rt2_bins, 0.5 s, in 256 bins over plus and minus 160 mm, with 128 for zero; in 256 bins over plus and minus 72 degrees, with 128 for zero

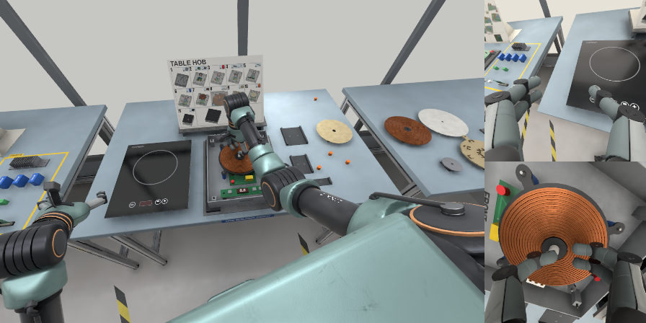R 621 -207 928, 0 0 -100, 97 26 0, 20, tips 0 -20 132, 12 17 130, -12 17 131. L 511 295 1065, 80 13 -59, -2 -97 -24, 73, tips 0 46 146, 12 -45 147, -12 -44 146. Base. Head -22 52. Camera 123 -28 1537, 57 -23 -79, -37 -93 0

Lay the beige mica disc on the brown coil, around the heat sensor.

0 128 128 149 128 128 128 216 128 128 128 128 128 128 128 128 128 128 128 128 128 128 128 107 128 128 128 128 128 128 128 128 128 128 128 128 128 128
